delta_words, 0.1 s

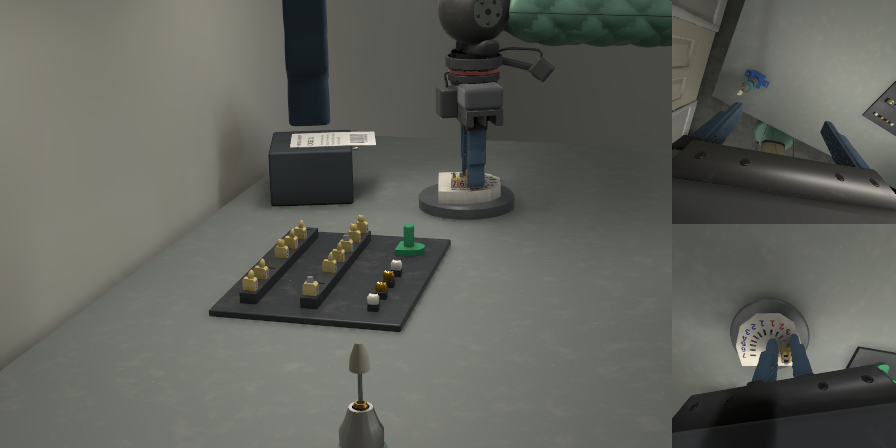R 161 387 1372, 0 100 -1, 14 -1 -99, 18. L -19 119 627, 0 100 0, -1 0 100, 110. Base. Camera 437, -1 31 95, 100 4 0

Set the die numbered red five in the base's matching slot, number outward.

R up 1 tipaway 0 open 10 L right 0 B500500500
